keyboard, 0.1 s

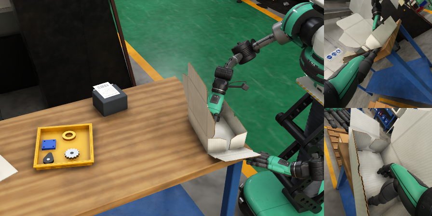R 244 1106 1456, -1 100 -1, -43 -1 -90, 84, tips 14 -2 125, 21 94 126, 3 101 125, -13 96 122, -28 97 106. L 411 1162 1220, -47 87 17, 72 48 -50, 28, tips 56 -104 74, 27 -142 99, 4 -152 103, -18 -145 97, -40 -123 85. Base. Camera 1973, 1 57 82, 100 -2 0

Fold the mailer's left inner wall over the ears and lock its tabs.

R> x40 thumb 0 -2 0 L> a4 r6 e3 index 0 -1 -1
